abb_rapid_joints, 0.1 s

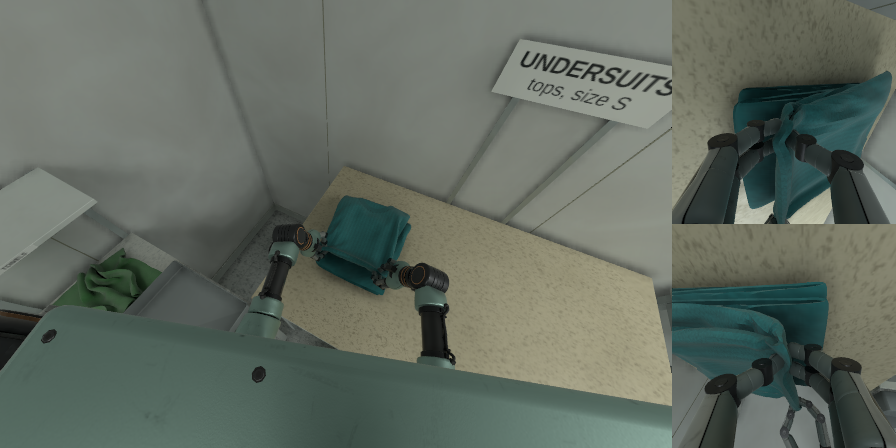R joints -11 -9 96 19 -65 -168, 437 -91 111, 35 42 -84, -90 39 -19, 1, tips 0 -7 142, 12 10 145, -12 11 145. L joints 1 -9 87 10 -66 156, 501 113 111, 36 -29 -89, 86 -27 43, 1, tips 0 8 142, 12 -9 145, -12 -10 145. Torso joints 931. Base. Head 9 57. Camera 122 11 879, 53 8 -84, 15 -99 0
T_ROB_R: MoveAbsJ [-10.6,-9.0,95.9,18.8,-65.3,-168.0], vmax, fine, tool0;
T_ROB_R: g_MoveTo 0.9;
T_ROB_R: Set_thumb [0.0,-7.4,142.2];
T_ROB_R: Set_index [11.5,10.2,145.1];
T_ROB_R: Set_middle [-11.5,11.0,145.4];
T_ROB_L: MoveAbsJ [0.5,-8.7,86.8,9.8,-66.5,156.3], vmax, fine, tool0;
T_ROB_L: g_MoveTo 0.6;
T_ROB_L: Set_thumb [0.0,7.8,142.3];
T_ROB_L: Set_index [11.5,-9.5,145.3];
T_ROB_L: Set_middle [-11.5,-10.3,145.4];
Set_torso [930.9];
Set_base [0.0,0.0,0.0];
Set_head [8.5,57.3];

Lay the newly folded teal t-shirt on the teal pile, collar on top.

T_ROB_R: MoveAbsJ [-11.0,-8.8,94.8,19.4,-64.1,-168.0], vmax, fine, tool0;
T_ROB_R: g_MoveTo 0.0;
T_ROB_R: Set_thumb [0.0,13.9,129.4];
T_ROB_R: Set_index [11.5,-8.6,135.7];
T_ROB_R: Set_middle [-11.5,-8.3,135.7];
T_ROB_L: MoveAbsJ [0.0,-8.4,86.1,10.1,-65.3,156.0], vmax, fine, tool0;
T_ROB_L: g_MoveTo 0.0;
T_ROB_L: Set_thumb [0.0,-14.5,128.7];
T_ROB_L: Set_index [11.5,9.3,135.9];
T_ROB_L: Set_middle [-11.5,9.7,135.3];
Set_base [0.1,-0.1,0.0];
